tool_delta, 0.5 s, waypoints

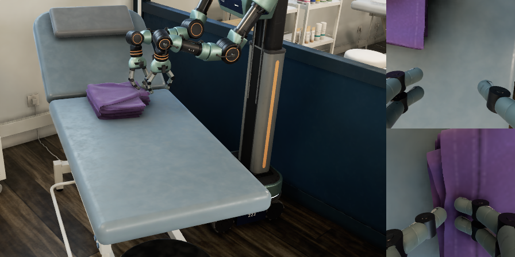R -219 845 2229, 13 98 -13, -90 6 -43, 8, tips 0 -13 146, 12 12 147, -12 12 146. L -110 759 1989, -4 98 21, 91 -5 41, 60, tips 0 39 145, 12 -38 147, -12 -38 147. Base. Camera 913, 2 43 90, 100 -5 0

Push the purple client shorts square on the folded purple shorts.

R500500494501500500506t500500500i500499500m500511504 L500499501500499500501t500499500i500501500m500499501 B500500500
